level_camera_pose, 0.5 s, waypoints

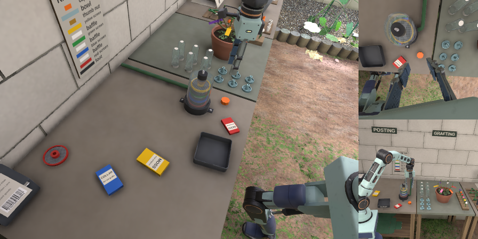R 234 455 639, 0 100 0, 7 0 100, 52. Base. Camera 666, 6 78 63, 100 -8 0
R558614410500600500507500600052 B500500500

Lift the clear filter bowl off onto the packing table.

R534613405500600500572500570055
